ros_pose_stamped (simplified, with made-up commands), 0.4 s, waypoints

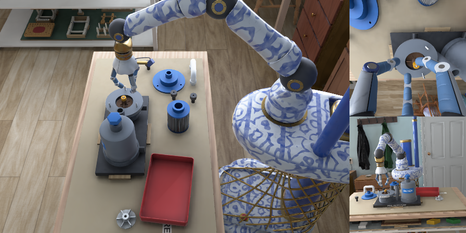R 634 11 970, 0 0 -100, 30 95 0, 39, tips 0 -28 146, 24 14 147, -24 14 147. Base. Camera 268 817 1874, 14 -60 -78, -97 -23 0
pose: {position: {x: 0.6345, y: 0.0114, z: 0.9696}, orientation: {x: 0.153, y: 0.988, z: -0.002, w: 0.002}}
gripper: {position: 0.0391}
thumb: {thumb_x: 0.0000, thumb_y: -0.0275, thumb_z: 0.1465}
index: {index_x: 0.0241, index_y: 0.0137, index_z: 0.1466}
middle: {middle_x: -0.0239, middle_y: 0.0136, middle_z: 0.1466}
base: {forward: 0.0000, left: 0.0000, turn_left: 0.000}

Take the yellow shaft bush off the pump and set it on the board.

pose: {position: {x: 0.6495, y: 0.0398, z: 0.9689}, orientation: {x: 0.153, y: 0.988, z: 0.000, w: 0.004}}
gripper: {position: 0.0395}
thumb: {thumb_x: 0.0000, thumb_y: -0.0278, thumb_z: 0.1464}
index: {index_x: 0.0242, index_y: 0.0138, index_z: 0.1465}
middle: {middle_x: -0.0240, middle_y: 0.0136, middle_z: 0.1466}
